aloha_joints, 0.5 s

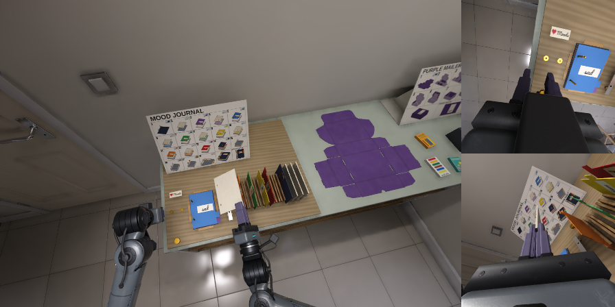R joints -1 24 -78 101 67 1 -112, 378 -34 995, 98 21 -1, 11 -57 -81, 3. L joints -21 6 -4 125 20 -90 -2, 355 279 946, 25 5 -97, 21 -98 0, 30. Torso joints 575. Base. Head 0 62. Camera 224 0 1689, 47 0 -88, 0 -100 0
[-0.366, 0.105, -0.062, 2.185, 0.344, -1.566, -0.029, 0.32, -0.017, 0.421, -1.364, 1.755, 1.163, 0.017, -1.950, 0.03, 0.575, 0.000, 0.000, 0.000, -0.002, 1.084]

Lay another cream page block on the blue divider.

[-0.367, 0.103, -0.060, 2.186, 0.344, -1.566, -0.031, 0.32, -0.080, 0.186, -1.335, 1.463, 1.143, 0.111, -1.568, 0.00, 0.574, 0.000, 0.000, 0.000, -0.001, 1.084]
